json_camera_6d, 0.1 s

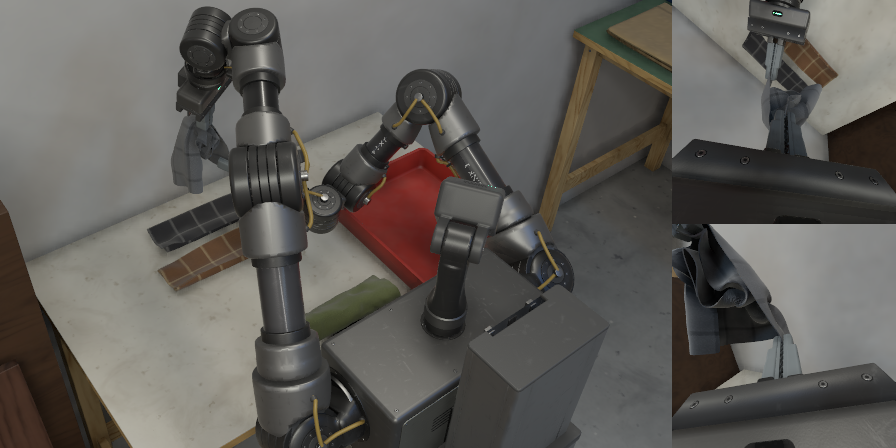R -212 -118 1588, -89 -44 12, 39 -63 67, 2. L -229 -180 1439, -16 49 86, -44 74 -51, 3. Base. Camera 1212, 3 -72 -69
{"right": {"position": [-0.212, -0.118, 1.588], "rotation": [0.221, -0.645, -0.732, 0.394, -0.627, 0.672], "gripper": 0.002}, "left": {"position": [-0.229, -0.180, 1.439], "rotation": [0.883, 0.460, -0.099, -0.442, 0.740, -0.507], "gripper": 0.003}, "base": [0.000, 0.000, 0.000]}

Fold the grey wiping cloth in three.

{"right": {"position": [-0.211, -0.117, 1.587], "rotation": [0.193, -0.659, -0.727, 0.386, -0.630, 0.674], "gripper": 0.000}, "left": {"position": [-0.230, -0.179, 1.439], "rotation": [0.876, 0.470, -0.111, -0.458, 0.734, -0.502], "gripper": 0.004}, "base": [0.000, 0.000, 0.000]}
